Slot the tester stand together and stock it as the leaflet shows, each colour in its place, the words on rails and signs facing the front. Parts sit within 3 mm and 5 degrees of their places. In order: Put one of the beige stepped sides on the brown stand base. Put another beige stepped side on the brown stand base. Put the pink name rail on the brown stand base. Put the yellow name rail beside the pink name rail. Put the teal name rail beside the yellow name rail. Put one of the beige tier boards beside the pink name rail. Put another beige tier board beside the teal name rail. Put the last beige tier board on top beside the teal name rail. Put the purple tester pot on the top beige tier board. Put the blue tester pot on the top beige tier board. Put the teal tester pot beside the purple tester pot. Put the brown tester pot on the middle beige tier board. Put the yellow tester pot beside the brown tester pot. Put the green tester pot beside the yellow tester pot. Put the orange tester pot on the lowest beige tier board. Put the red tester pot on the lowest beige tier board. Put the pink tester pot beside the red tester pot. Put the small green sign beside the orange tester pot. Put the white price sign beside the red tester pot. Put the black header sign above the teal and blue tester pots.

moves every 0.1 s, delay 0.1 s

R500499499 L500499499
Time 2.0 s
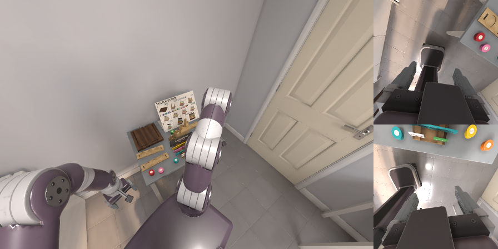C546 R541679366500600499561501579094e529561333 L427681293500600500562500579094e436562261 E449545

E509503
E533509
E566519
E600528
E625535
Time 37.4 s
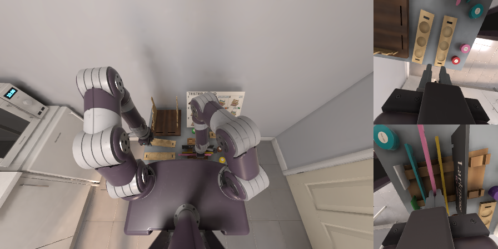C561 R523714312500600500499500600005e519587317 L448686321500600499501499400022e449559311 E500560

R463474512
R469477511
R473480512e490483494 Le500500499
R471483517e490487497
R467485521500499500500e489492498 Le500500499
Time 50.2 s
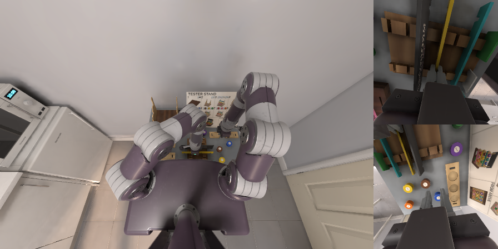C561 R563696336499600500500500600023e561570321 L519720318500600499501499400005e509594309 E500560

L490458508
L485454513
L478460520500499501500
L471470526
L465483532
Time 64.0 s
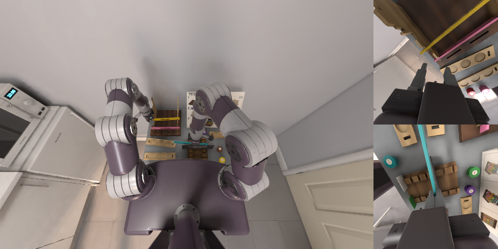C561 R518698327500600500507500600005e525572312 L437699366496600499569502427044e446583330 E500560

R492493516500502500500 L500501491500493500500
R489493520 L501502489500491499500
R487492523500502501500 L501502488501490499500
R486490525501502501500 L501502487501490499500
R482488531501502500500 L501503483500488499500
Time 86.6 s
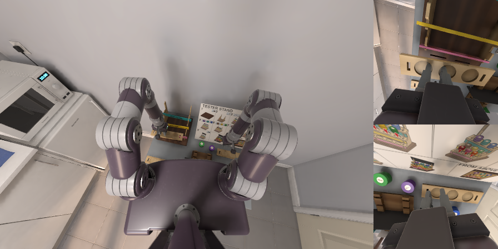C561 R568709331500600501597500523022e568584320 L456704343500600501598500482025e458579325 E500560

R453478529500480500500 L464504493499500500500
R454479529500481500500 L474502497
R456480528500481500500 L484501499500500500500
R455479526500481501500 L493500499
R454479526500480501500
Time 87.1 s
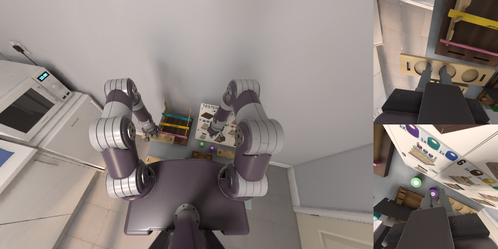C561 R545699345501600500584499555022e548576322 L447705342500600500598500482025e449580325 E500560

R452479527500479501500
R452479527500480501500
R451482528500480501500
R451485529500480501500
R451489529500479501500
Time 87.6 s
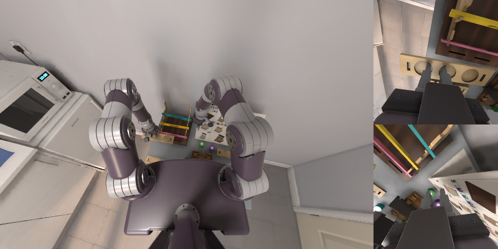C561 R520690359500600500558500581022e533574322 L447705342500600500598500482025e449580325 E500560

R451492529500480501500
R452494528501480501500
R454495527501481501500
R460496523501483501500
R469498518500486501500
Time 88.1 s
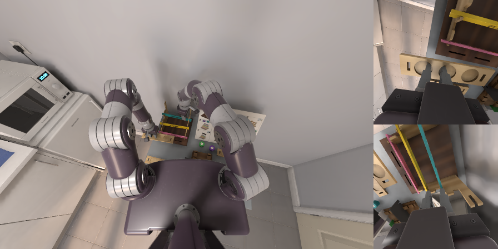C561 R496688373500600500528500596022e521584325 L447705342500600500598500482025e449580325 E500560

R481501512500491501500
R491506506 L501499499
R498505502501500500500
R501502499
R501499499
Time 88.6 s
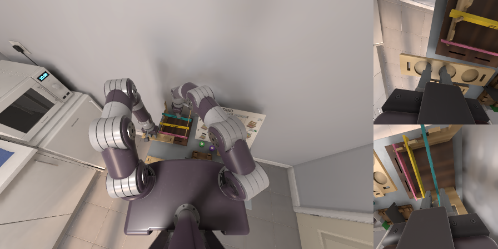C561 R492690375500600500524500597022e518590326 L447705342500600500598500482025e449580325 E500560

hold
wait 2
R502499499
R503499499 L502499499
L503498499
hold
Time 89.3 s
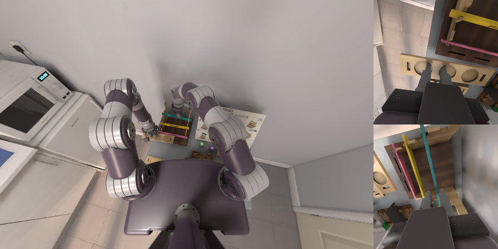C561 R493690375500600500524500597022e518590326 L447705342500600500598500482025e449580325 E500560

Re498491506 L501499499
Re498491506
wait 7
R501504500500499501500
R502510500
R502516500500499500500
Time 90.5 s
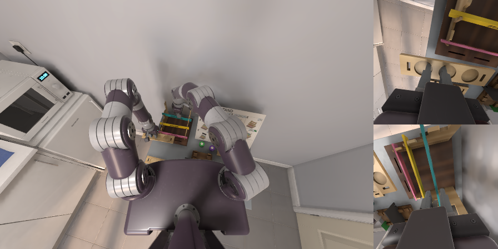C561 R493691376499600500523500597022e519591327 L447705342500600500598500482025e449580325 E500560

R501518500
R500515500
R501509499
R501504499
R501500499
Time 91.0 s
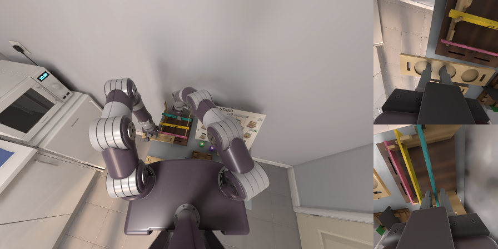C561 R493699376500600500522500597022e518597328 L447705342500600500598500482025e449580325 E500560

hold
R501499499501500500478
hold
hold
R501499499
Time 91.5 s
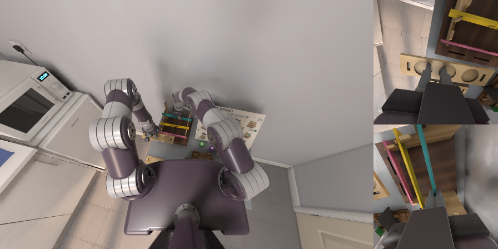C561 R493699376500600500522500597005e518597328 L447705342500600500598500482025e449580325 E500560

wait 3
R501497499
R501496499
R500497499
R498498500
R497499500
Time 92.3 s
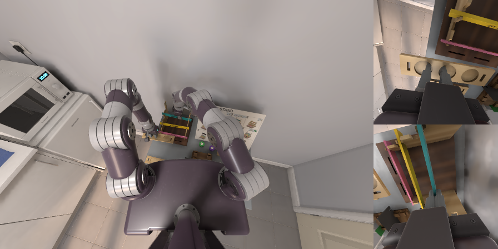C561 R493698376500600500522500597005e518596328 L447705342500600500598500482025e449580325 E500560

R498499500
hold
hold
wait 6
R499498499
R498497500
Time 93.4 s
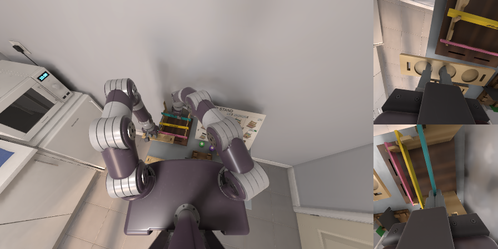C561 R492698376500600500522500597005e517597328 L447705342500600500598500482025e449580325 E500560

R498497500
R498498500
R498498500
R498499500
R498499499
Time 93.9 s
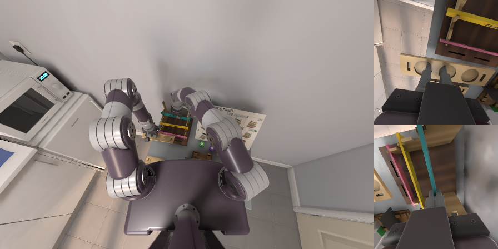C561 R490697377500600500522500597005e516598328 L447705342500600500598500482025e449580325 E500560

R499499499
hold
hold
R501499499
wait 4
R501500499499500499500
R500501499499500498500
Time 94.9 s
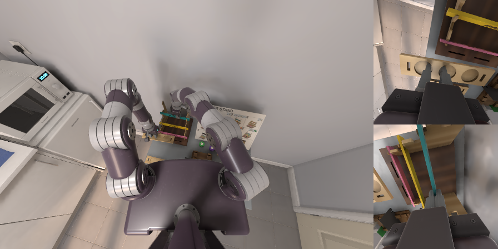C561 R489698377500600500522500597005e516598328 L447705342500600500598500482025e449580325 E500560

R500501499500500498500
R500501499500500497500
R501502499499500497500
R501502499499500497500
R502501499
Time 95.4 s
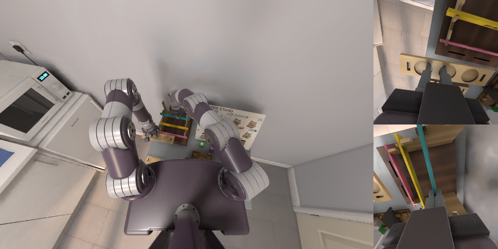C561 R489699377505600498522500598005e514602328 L447705342500600500598500482025e449580325 E500560

R503500498
R505499498
R505499498
R505500498
R504500498
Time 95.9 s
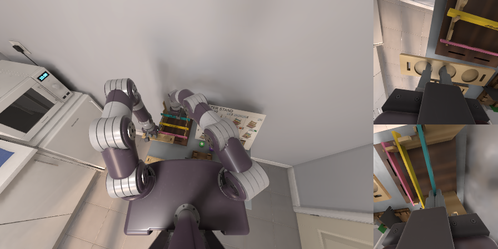C561 R491699376506600498522500598005e515601328 L447705342500600500598500482025e449580325 E500560

R504499498
R504499499
R503500499
R501501499
R501501499
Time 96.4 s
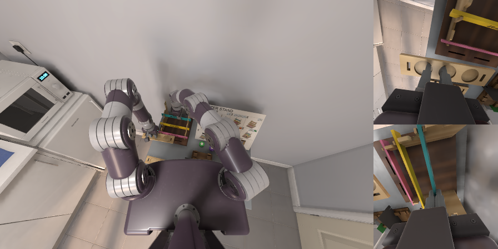C561 R492700376506600498522500598005e515601328 L447705342500600500598500482025e449580325 E500560

hold
hold
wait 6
R501500499500500500515
hold
R501499499
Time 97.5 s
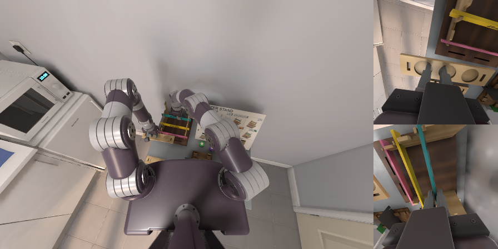C561 R492700376506600498522500598020e516601328 L447705342500600500598500482025e449580325 E500560

hold
R501496499
R501490499
R501482498 L503499500
R503473497 L506499502
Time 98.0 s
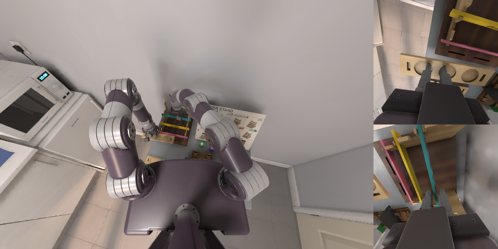C561 R492698376506600499522500598020e516598328 L447705342500600500598500482025e450580325 E500560

R509471494500503500500 L511499505
R521477487500509500500 L517499507
R532486480501514500524 L522499510
R541496475501517500500 L525499513500501500500
R547502472500518500500 L528500515
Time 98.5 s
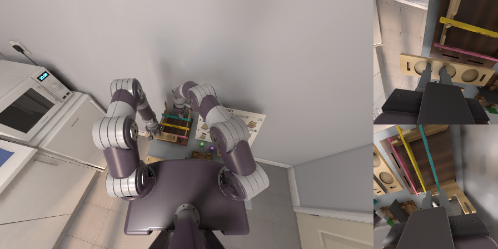C561 R501687371505600499536499593042e522582324 L455705346500600500598500482025e457581327 E500560

R549505471500519501500 L530500515
R548506471500519501500 L529500515501499499500
R548508471500519500500 L525501513
R547510471500519500500 L520502509
R547512471500519500500 L515502507
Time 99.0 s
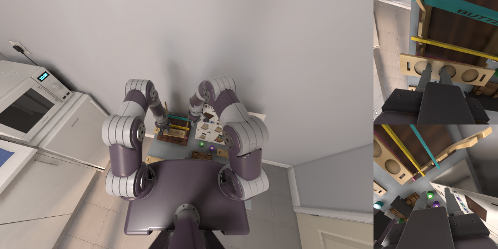C561 R525691356503600498565499576044e535573322 L468706354500600500598500482025e466584329 E500560

R546514471501519500500 L510503504500501500500
R546516472501519499500 L506504503
R546518472500520499500 L502504501500502500500
R545518473500519500500 L501502500
R545518473501519500500
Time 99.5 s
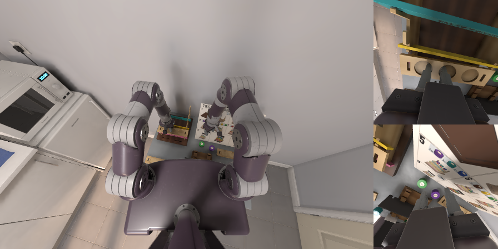C561 R549699342502600498587499549044e551575322 L472708356500600500598500480025e468587330 E500560

R546518472501519500500
R546519473501519500500
R545519473500519500500
R545518474501519500500
R546517474501519499500 L499499499
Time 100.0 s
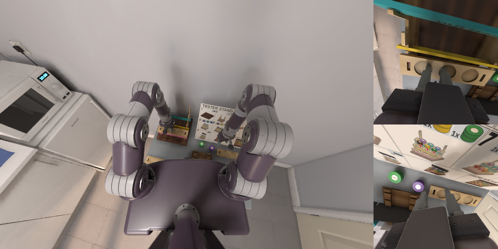C561 R572709328500600499599500517044e572583318 L472708356500600500598500480025e468587330 E500560

R546517474501519499500
R545517475500519499500
R540516477500517500500
R533514481500514500500
R524512487500510499500
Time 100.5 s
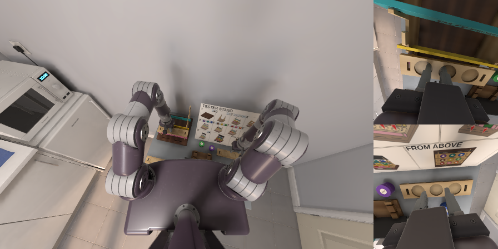C561 R595719314499600500598501482044e591592309 L472708356500600500598500480025e468587330 E500560

R514510494
R506507498
hold
hold
R500499500
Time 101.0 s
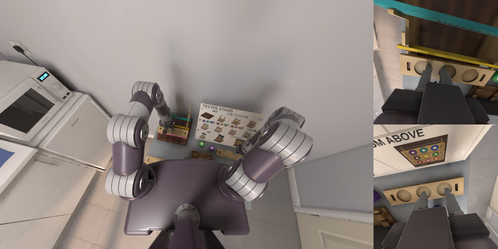C561 R599723313500600500598500478044e593596306 L472708356500600500598500480025e468587330 E500560

hold
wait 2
R498499499 L498499499
R497499499
hold
hold
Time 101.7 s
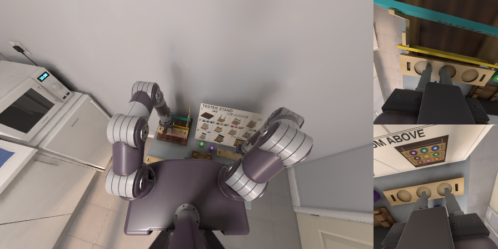C561 R599723313500600500598500478044e592596306 L472708356500600500598500480025e467587330 E500560

hold
L499499499
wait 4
L500500501
L500501503
L500501504500501500500
L500501503500502500500
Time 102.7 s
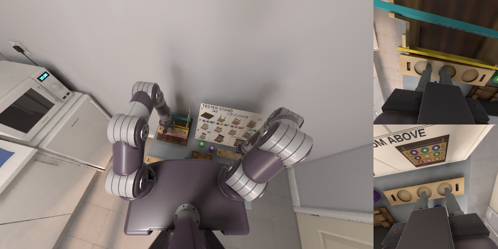C561 R599723313500600500598500478044e592596306 L472709357500600500598500479025e468587330 E500560

hold
L500500500
L499500499
L499501499
L499503499
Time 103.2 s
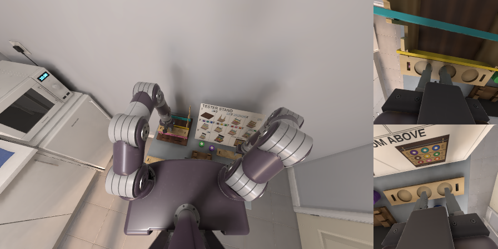C561 R599723313500600500598500478044e592596306 L472710358500600500598500478025e468588331 E500560

L499504499
hold
hold
hold
L500502499
L500504499
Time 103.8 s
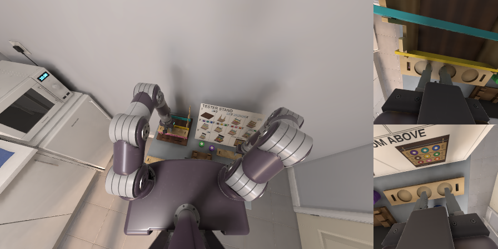C561 R599723313500600500598500478044e592596306 L472711358500600500598500478025e468590331 E500560

L499505499
L499504499
L499503499
L499502499500501500510
L499501499500501500508
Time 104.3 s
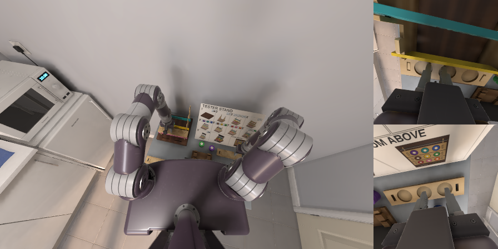C561 R599723313500600500598500478044e592596306 L472714358500600500598500478035e468592331 E500560

hold
hold
L500498499
L500494499
L498489498
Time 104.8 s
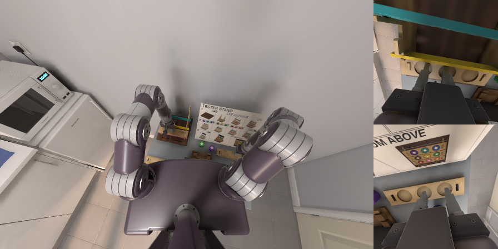C561 R599723313500600500598500478044e592596306 L472713358500600500597500477033e468591331 E500560

L494488495
L489490490500500500511
L485494481
L483497472
L482501463
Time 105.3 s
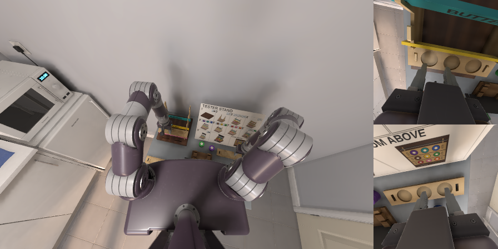C561 R599723313500600500598500478044e592596306 L466709349500600500597500477044e464586329 E500560

L482505455
L484509451
L485510450
L486511449
L486511450500500500500
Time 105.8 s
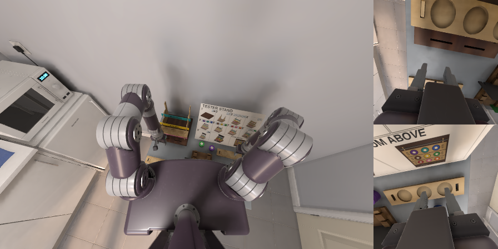C561 R599723313500600500598500478044e592596306 L459714326500600500597500477044e458587325 E500560

L487511451
L489510454
L491509462
L493508470
L496508482
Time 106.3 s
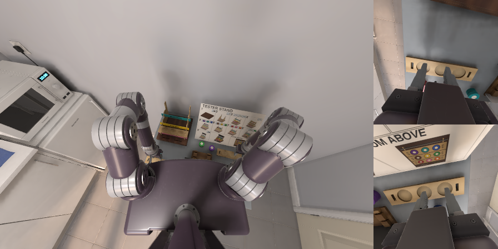C560 R599723313500600500598500478044e592596306 L453719305500600500597500477044e451595323 E500560

L498508492
L499505498
Le497507513
Le498505512
hold
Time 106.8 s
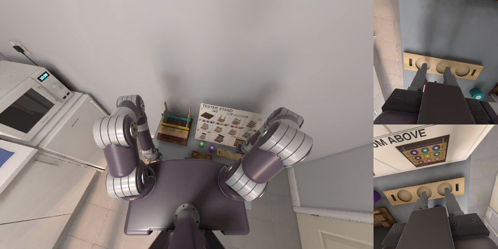C560 R599723313500600500598500478044e592596306 L453722303500600500597500477044e450599326 E500560

hold
hold
hold
hold
hold
L497504498
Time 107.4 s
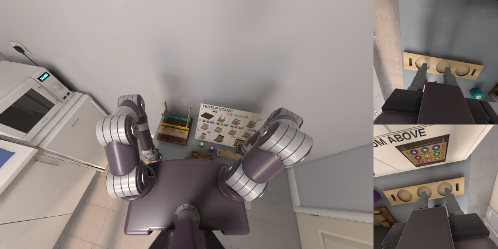C560 R599723313500600500598500478044e592596306 L453722303500600500597500477044e450600326 E500560

L495508497500499500500
L495513497
L496515498
L498513498
L499508499
